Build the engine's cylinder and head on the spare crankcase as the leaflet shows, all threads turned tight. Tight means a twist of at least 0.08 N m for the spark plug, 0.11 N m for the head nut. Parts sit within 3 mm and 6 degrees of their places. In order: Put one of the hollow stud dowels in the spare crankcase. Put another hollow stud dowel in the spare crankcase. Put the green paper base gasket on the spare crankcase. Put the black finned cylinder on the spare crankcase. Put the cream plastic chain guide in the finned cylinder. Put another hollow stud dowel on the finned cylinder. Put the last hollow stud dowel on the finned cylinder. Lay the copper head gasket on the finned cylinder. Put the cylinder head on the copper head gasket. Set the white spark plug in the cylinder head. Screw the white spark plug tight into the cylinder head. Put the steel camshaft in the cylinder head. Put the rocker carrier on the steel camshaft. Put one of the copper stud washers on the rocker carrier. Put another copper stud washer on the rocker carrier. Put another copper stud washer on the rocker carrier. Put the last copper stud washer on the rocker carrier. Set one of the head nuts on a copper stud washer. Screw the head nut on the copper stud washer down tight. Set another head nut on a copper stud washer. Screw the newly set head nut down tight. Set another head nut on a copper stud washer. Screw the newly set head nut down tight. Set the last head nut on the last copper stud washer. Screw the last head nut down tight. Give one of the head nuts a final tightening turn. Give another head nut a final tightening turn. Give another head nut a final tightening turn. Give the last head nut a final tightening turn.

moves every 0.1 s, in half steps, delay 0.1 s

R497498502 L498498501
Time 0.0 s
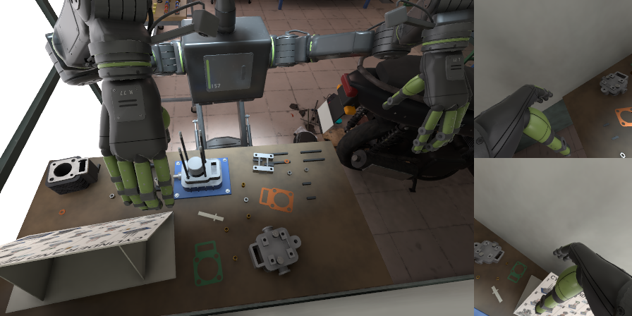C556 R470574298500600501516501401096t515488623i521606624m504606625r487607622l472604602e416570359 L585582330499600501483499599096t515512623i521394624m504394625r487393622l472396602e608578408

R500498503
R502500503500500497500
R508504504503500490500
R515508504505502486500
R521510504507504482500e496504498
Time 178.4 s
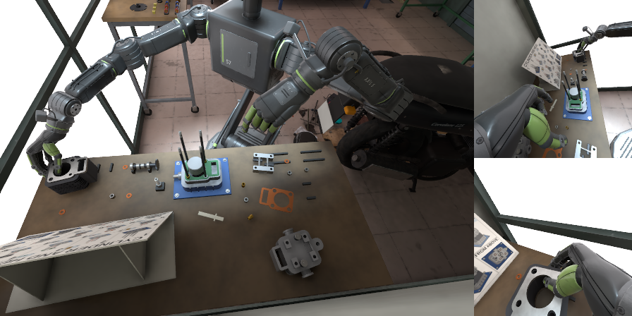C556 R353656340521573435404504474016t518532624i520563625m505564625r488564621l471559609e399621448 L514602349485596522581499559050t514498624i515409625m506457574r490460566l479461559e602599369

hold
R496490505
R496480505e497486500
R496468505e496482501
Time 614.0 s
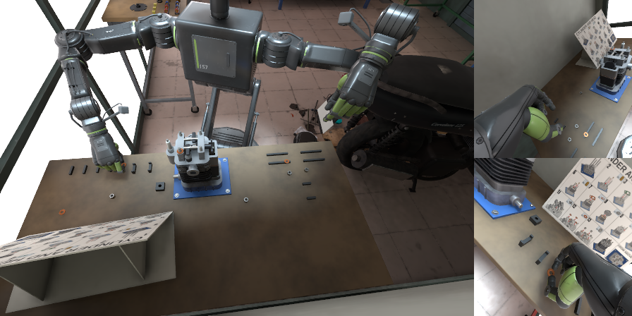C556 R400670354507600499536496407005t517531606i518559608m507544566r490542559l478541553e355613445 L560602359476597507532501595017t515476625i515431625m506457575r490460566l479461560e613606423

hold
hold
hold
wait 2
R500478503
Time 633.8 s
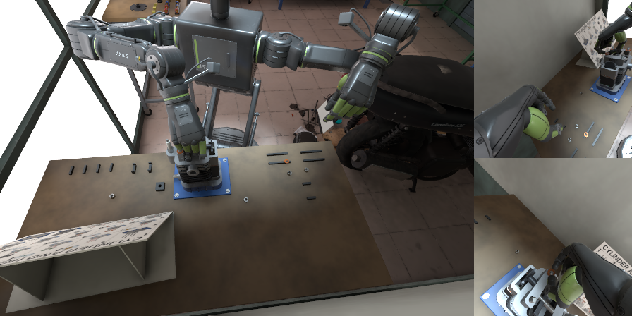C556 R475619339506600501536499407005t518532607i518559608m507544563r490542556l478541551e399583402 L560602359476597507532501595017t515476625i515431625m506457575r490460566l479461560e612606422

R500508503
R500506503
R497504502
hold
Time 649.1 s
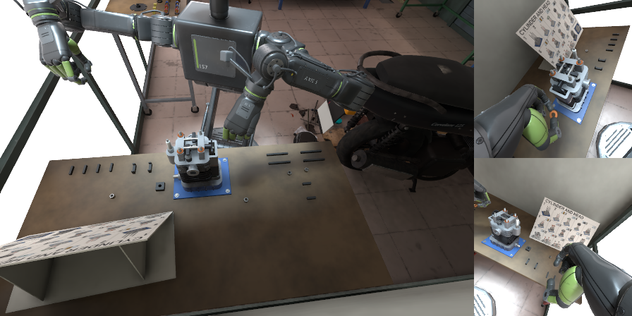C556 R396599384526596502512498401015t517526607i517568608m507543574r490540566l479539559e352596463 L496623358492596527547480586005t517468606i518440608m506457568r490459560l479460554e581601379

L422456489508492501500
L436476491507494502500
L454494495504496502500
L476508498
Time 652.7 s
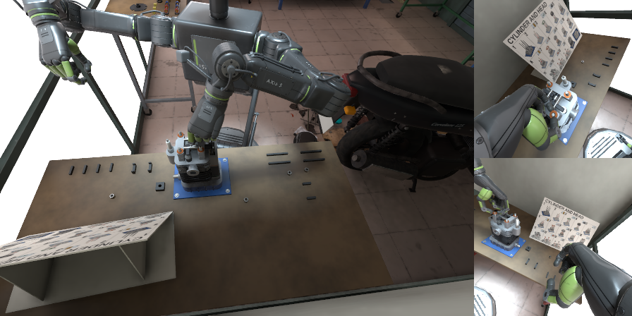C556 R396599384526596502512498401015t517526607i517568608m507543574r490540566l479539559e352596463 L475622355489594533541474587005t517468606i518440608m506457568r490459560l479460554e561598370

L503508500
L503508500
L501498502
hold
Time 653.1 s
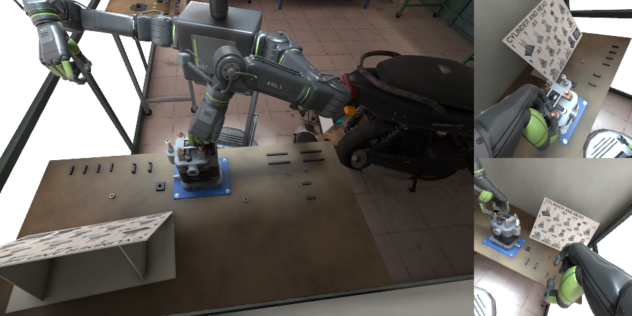C556 R396599384526596502512498401015t517526607i517568608m507543574r490540566l479539559e352596463 L475623354489594533541474587004t517468606i518441607m506457568r490459560l479460554e562599370

L502498503
L504498502
hold
hold
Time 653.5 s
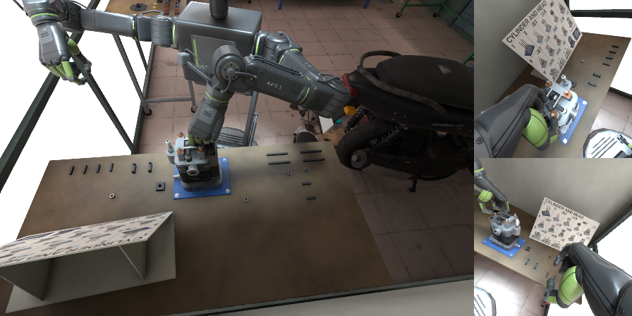C556 R396599384526596502512498401015t517526607i517568608m507543574r490540566l479539559e352596463 L475623355489594533541474587005t517468606i518441607m506457568r490459560l479460554e562599370

hold
hold
L502496503t500499500i500501500
Lt500501500i500499500
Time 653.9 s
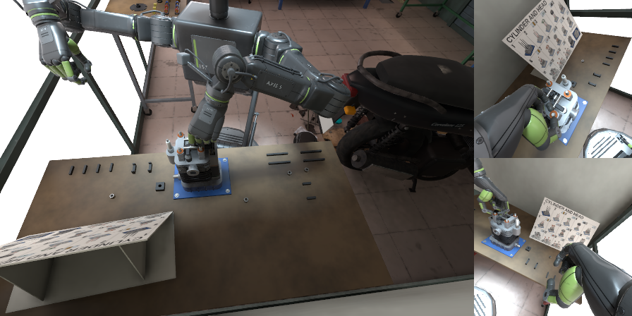C556 R396599384526596502512498401015t517526607i517568608m507543574r490540566l479539559e352596463 L475623355489594533541474587005t517468606i518441607m506457568r490459560l479460554e562599370

Lt500504501i500497500
Lt500506501i500495500
Lt500504500
Li499496500m500500502r500500502l500500502
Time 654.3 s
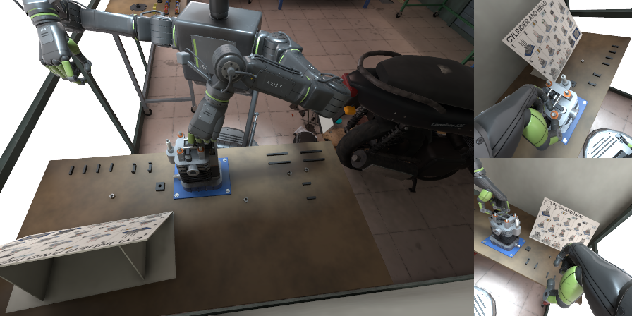C556 R396599384526596502512498401015t517526607i517568608m507543574r490540566l479539559e352596463 L475622355489594533541474587011t517473607i518437608m506457568r490459560l479460554e562598370

Lm500500503
Li499498500
L503500500r500500501l500501501
Li500498500
hold
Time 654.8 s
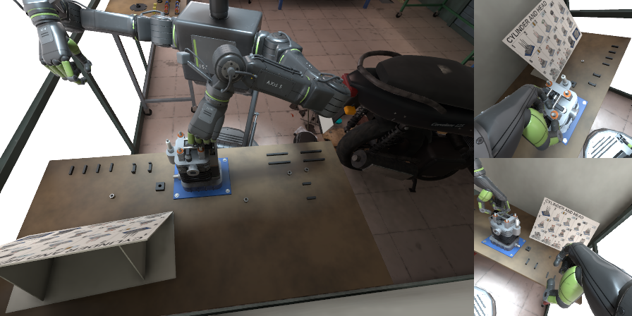C556 R396599384526596502512498401015t517526607i517568608m507543574r490540566l479539559e352596463 L475622355489594533541474587013t517473607i517434607m506457571r490459563l478461557e562598370

hold
L503486500
L503470500i499499501
L501454502m500500501r500500501l501500501
L501448504i500501500m500500502r500500502l501500502
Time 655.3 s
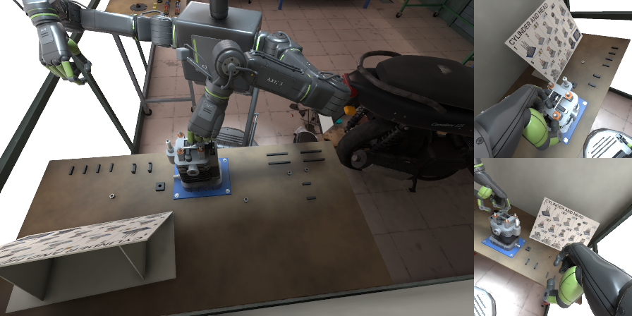C556 R396599384526596502512498401015t517526607i517568608m507543574r490540566l479539559e352596463 L475619354489594533541474587014t517473607i517432608m506457571r490459563l478461557e561597370

L502456503m500500502
L501468502m500500502r500500502
L503482500l500500501
L503492500
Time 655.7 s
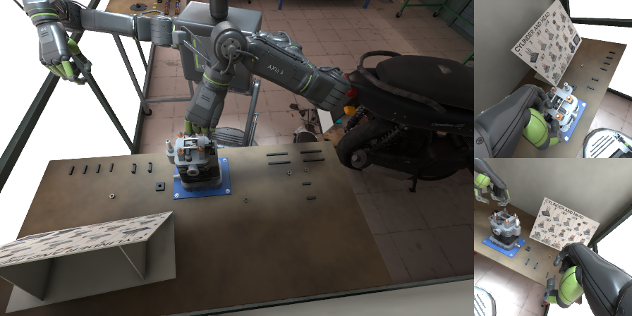C556 R396599384526596502512498401015t517526607i517568608m507543574r490540566l479539559e352596463 L475610355489594533541474587013t517473607i517433608m506457573r490459565l479461559e559593370

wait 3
Lt500500501i499499502
Lt501506509i498491511
Lt501520517i497477517
Lt501531515i499469513
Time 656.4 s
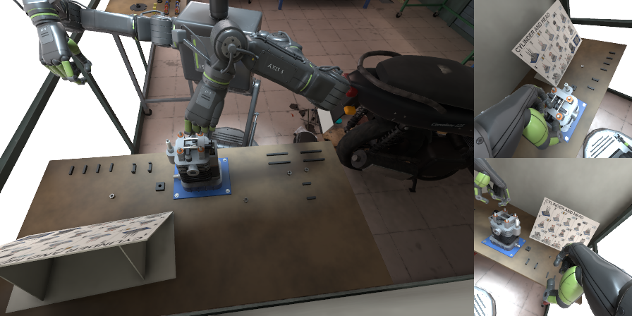C556 R396599384526596502512498401015t517526607i517568608m507543574r490540566l479539559e352596463 L475610354489594533541474587020t518476612i516427615m506457574r490459565l479461559e559592370

Lt498531507i500475505
Li501485500
Lt497509499i500493499
Lt498504499
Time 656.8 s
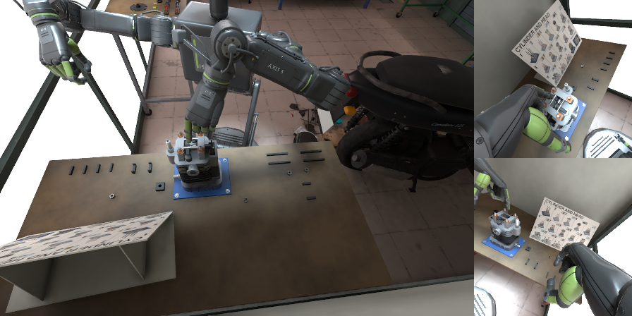C556 R396599384526596502512498401015t517526607i517568608m507543574r490540566l479539559e352596463 L475610354489594533541474587069t516510624i515396624m506457574r490459565l479461559e559592370

Li500499500
Lt500501500
L504490499500502500500t500484502i500511502
L510476497497506500500i500512502
L528476484493512500500t500486501i500512501
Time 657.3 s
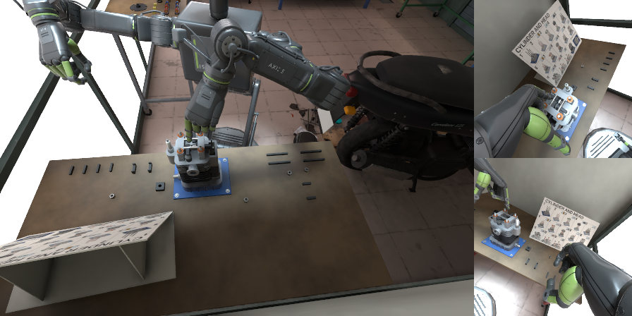C556 R396599384526596502512498401015t517526607i517568608m507543574r490540566l479539559e352596463 L476609354490594533542474587062t515506624i515402626m506457574r490459565l479461559e558592370

L554494465490518500500
L574514452490522500500t500499498i500501498
L582528446488526501500t500499498i500504499
L582534446488526501500t500492499i500508499e558534521
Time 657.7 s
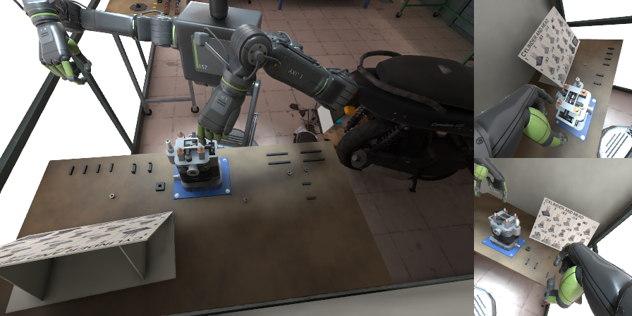C556 R396599384526596502512498401015t517526607i517568608m507543574r490540566l479539559e352596463 L487609346494596528554480581047t515496625i515411626m506457574r490459565l479461559e565595372

L579536446487526500500t500489500i500510500e551532522
L574542449486526501500t500489500i500511500e547534522
L569554456487526500500t500490500i500512500
L561568462487526500500t500491500i500512500
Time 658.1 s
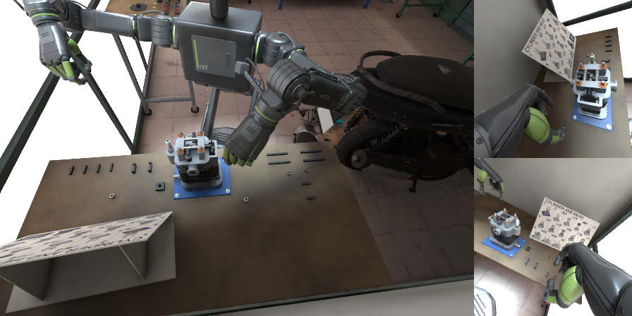C556 R396599384526596502512498401015t517526607i517568608m507543574r490540566l479539559e352596463 L504619333498598519570488571030t515484624i515423626m506457574r490459565l479461559e577602376

L546582471486524501500t500491500i500506500
L530592483486524501500t500501500
L517598492487526500500t501496499i501508498m500500499r500500499l500500499
L506596498487526500500t500499499i500503499m500500501r500500501l500500501
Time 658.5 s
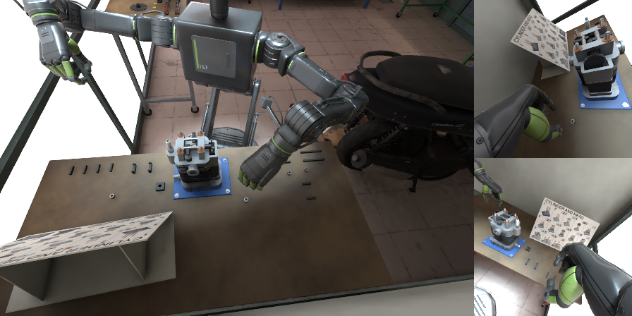C556 R396599384526596502512498401015t517526607i517568608m507543574r490540566l479539559e352596463 L512637327500600510582494557019t515478625i515431626m506457574r490459565l479461559e584612381

L501594502487524500500t500494499i500506499m500500499r500500499l500500499e516534518
L501582504490520500500t500494499i500504499m500500497r500500497l501500497
L501568504493514500500l501500497
L501550502496508501500t500501501i500498501m500500502r500500502l500500501
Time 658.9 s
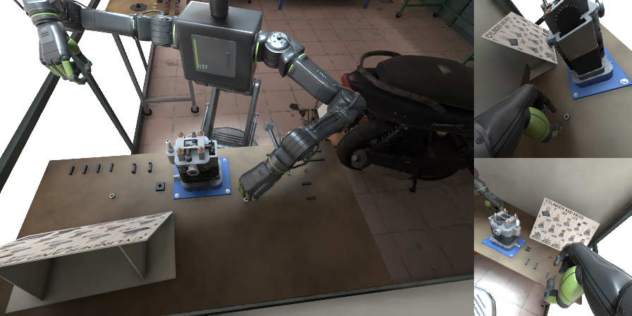C556 R396599384526596502512498401015t517526607i517568608m507543574r490540566l479539559e352596463 L513657327501600502590498543009t515472623i516438624m506457572r490459563l479461557e588620385

L501532502i499494501m500500502r499500502l500500502
L501518502i499494501m500500502
Lm500499501r500500501l500500501
hold
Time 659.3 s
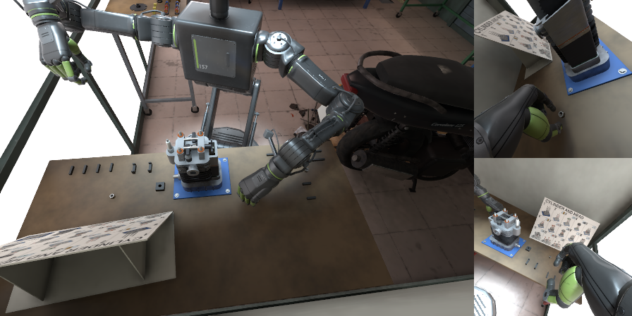C556 R396599384526596502512498401015t517526607i517568608m507543574r490540566l479539559e352596463 L513664327501600501591499541014t515474624i515433625m507457573r490459565l479461559e588623386

hold
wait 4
L498496501
hold
L498498501
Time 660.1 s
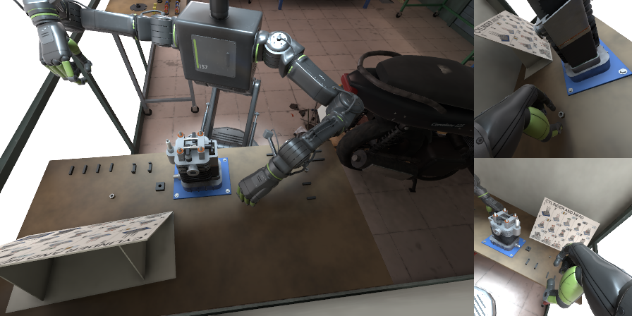C556 R396599384526596502512498401015t517526607i517568608m507543574r490540566l479539559e352596463 L512664327501600501591499541015t515474624i515433625m507456574r490459566l479461559e588624386

hold
hold
L501498502498502501500
L500502503
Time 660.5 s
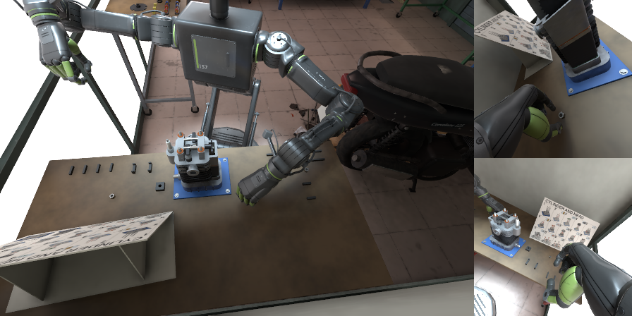C556 R396599384526596502512498401015t517526607i517568608m507543574r490540566l479539559e352596463 L512664327501600500591499541015t515474624i515433625m507456574r490459566l479461559e588624386

L497504502498504501500
L496506501
L494506499498504501500
L496508501500506500500
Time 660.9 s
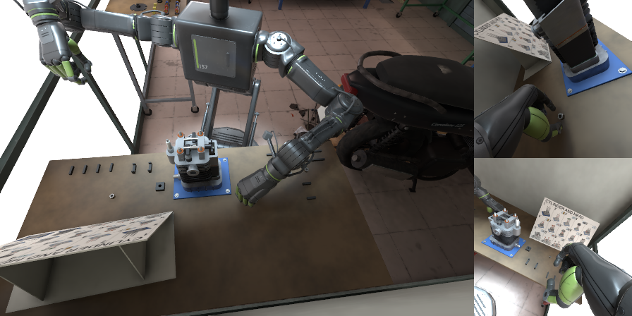C556 R396599384526596502512498401015t517526607i517568608m507543574r490540566l479539559e352596463 L511665327500600499592500539015t515474624i515433625m507456574r490459566l479461559e588624386

L496506501500504500500
L497508502
L498508501498502501500
L501508502
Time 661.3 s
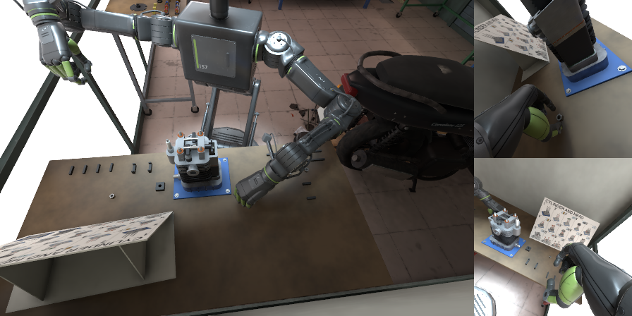C556 R396599384526596502512498401015t517526607i517568608m507543574r490540566l479539559e352596463 L510667327500600499593500536015t515474624i515432625m507456574r490459566l479461559e587625385

L501508502
L501508502
L500508500
L500508500
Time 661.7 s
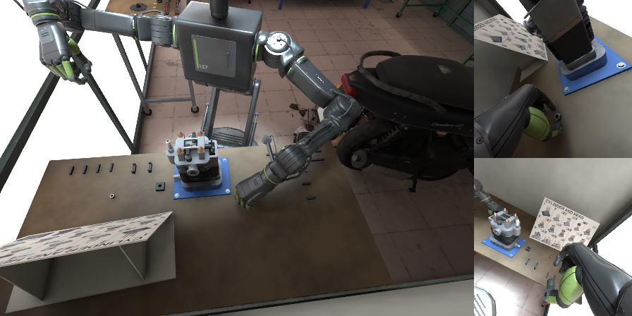C556 R396599384526596502512498401015t517526607i517568608m507543574r490540566l479539559e352596463 L510669327499600499593501536015t515474624i515432625m507456574r490459566l479461559e587626386

L501508502t500494500i500504500
L501506502
L501506502i500504500
L501498502t500495500i500504500
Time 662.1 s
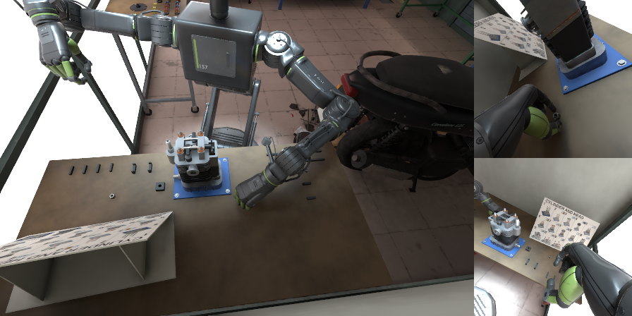C556 R396599384526596502512498401015t517526607i517568608m507543574r490540566l479539559e352596463 L510671326499600499593501536010t515470625i515436625m507456574r490459566l479461559e587627386

Lt500495500i500504500
Lt500495500i500504500
Lt500495500i501505500
Lt500498499i500501500
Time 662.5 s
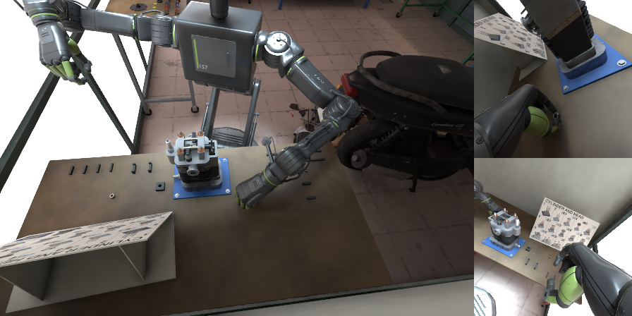C556 R396599384526596502512498401015t517526607i517568608m507543574r490540566l479539559e352596463 L510671326499600499593501536004t515466625i515439626m507456574r490459566l479461559e587627386

Lt501495498i501504498m500500498r500500499l500500499
Lt501492497i501507497m500500497r500500497l500500498
Lt501488496i502511496m500500497l501500497
Lt501487496i502512496m500500497r500500497
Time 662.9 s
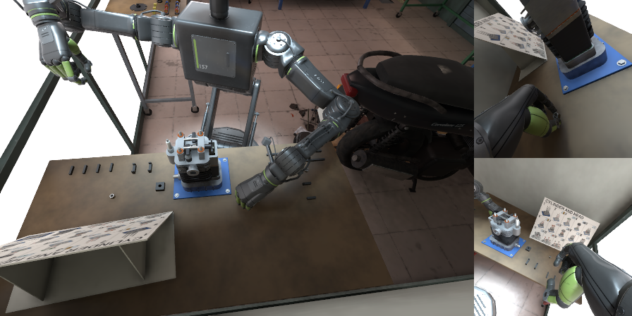C556 R396599384526596502512498401015t517526607i517568608m507543574r490540566l479539559e352596463 L510671326499600499593501536002t515465624i516440625m507456572r490459564l478461558e587627386

Lm500500497r500500497l501499497
Lm500500497
Lm500500497r500500497l500499498
Lm500500497r500500497l500500498
